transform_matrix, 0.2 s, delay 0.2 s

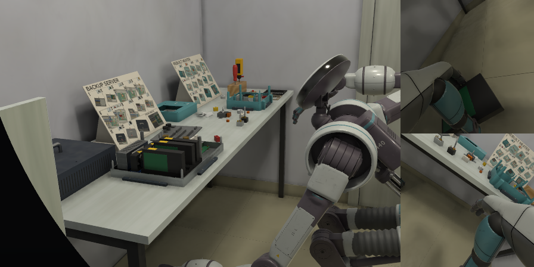R 373 -515 735, 0 -1 -100, 100 0 0, 119, tips 21 -28 143, 30 144 145, 6 145 145. L 853 243 60, 3 2 -100, -51 86 0, 96, tips 22 2 154, 29 -114 155, 6 -115 154. Base. Camera 69 1598 1325, 39 -87 -29, -92 -40 -4
right matrix: 0.001 1.000 -0.002 0.373 1.000 -0.002 -0.008 -0.515 -0.008 -0.002 -1.000 0.735; gripper: 0.119; thumb: 0.021 -0.028 0.143; index: 0.030 0.144 0.145; middle: 0.006 0.145 0.145
left matrix: -0.858 -0.512 0.028 0.853 -0.512 0.859 0.021 0.243 -0.035 0.003 -0.999 0.060; gripper: 0.096; thumb: 0.022 0.002 0.154; index: 0.029 -0.114 0.155; middle: 0.006 -0.115 0.154
base: 0.000 0.000 0.000

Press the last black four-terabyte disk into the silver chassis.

right matrix: 0.002 1.000 -0.002 0.372 1.000 -0.002 -0.008 -0.515 -0.008 -0.002 -1.000 0.735; thumb: 0.022 -0.028 0.143; middle: 0.006 0.144 0.146
left matrix: -0.859 -0.511 0.028 0.853 -0.511 0.859 0.019 0.243 -0.034 0.002 -0.999 0.099; gripper: 0.081; thumb: 0.023 -0.033 0.155; index: 0.029 -0.089 0.155; middle: 0.006 -0.101 0.153
